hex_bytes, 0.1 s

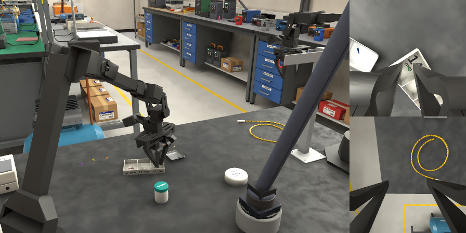R 433 315 1134, 1 100 -4, -88 -1 -47, 66. L -48 494 798, 1 100 -5, -52 -4 -85, 18. Camera 513, 0 40 92, 100 -1 0

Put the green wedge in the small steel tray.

8008008008008008000008007FF80C800800800BA4
